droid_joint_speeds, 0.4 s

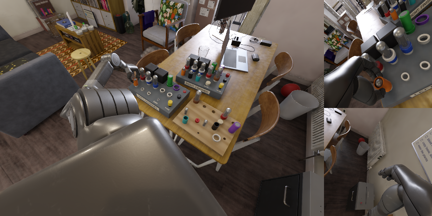R joints 114 38 -75 77 -102 94 -143, 553 -228 1336, 0 0 -100, 100 0 0, 96, tips 15 -12 123, 21 106 124, 4 106 125, -13 107 122, -28 104 102. L joints -29 44 54 79 67 -61 -29, 222 709 864, 2 -1 -100, -94 -34 -2, 23, tips 15 -28 124, 23 -67 125, 6 -66 125, -10 -43 56, -22 -42 51. Torso joints 369. Base. Head 58 54. Camera 30 64 1451, 31 49 -82, 85 -53 0

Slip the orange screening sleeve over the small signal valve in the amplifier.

[0.00, 0.00, 0.00, 0.00, 0.00, 0.00, 0.00, 0.00, 0.000, 0.000, 0.000, 0.000, 0.000, 0.000, 0.000, 0.000, 0.000, 0.000, 0.000, 0.000, 0.000, 0.000, 0.000, 0.04, -0.03, -0.05, -0.06, 0.00, 0.06, -0.06, 0.92, 0.000, 0.000, 0.000, 0.000, 0.000, 0.000, 0.000, 0.000, 0.000, 0.000, 0.000, 0.000, 0.000, 0.000, 0.000, 0.000, 0.000, 0.000, 0.000, 0.00, 0.00]
